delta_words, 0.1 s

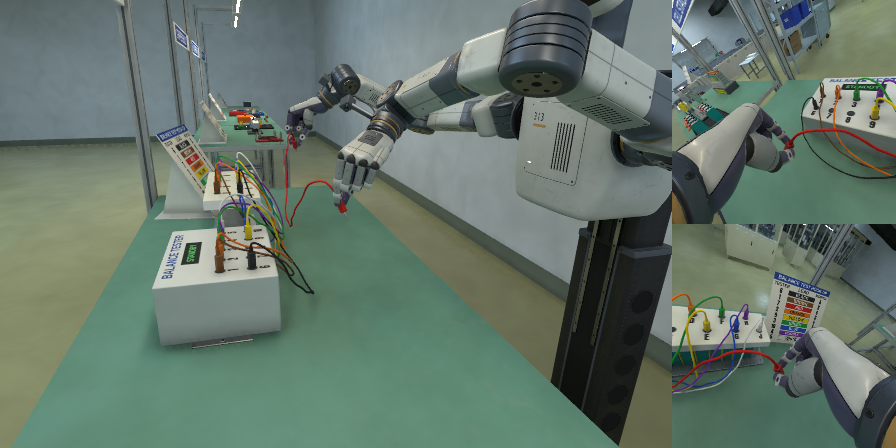R -119 173 1254, -24 96 -18, -91 -15 38, 2, tips 15 34 124, 16 57 125, 7 45 65, -10 42 58, -22 41 52. L 10 212 760, -29 95 -7, 43 20 88, 1, tips 15 -34 124, 16 -57 125, 7 -44 65, -10 -42 57, -22 -41 52. Camera 421, 0 33 95, 100 0 0

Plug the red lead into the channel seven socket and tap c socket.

R left 32 up 21 near 55 tipnear 12 cw 6 tipleft 2 close 2t501509498i501492498m500500499r500501499l500500500 L left 45 up 17 near 14 tipaway 8 ccw 7 tipleft 9 close 1t501490497i501508497m500499499r500499499l500499500
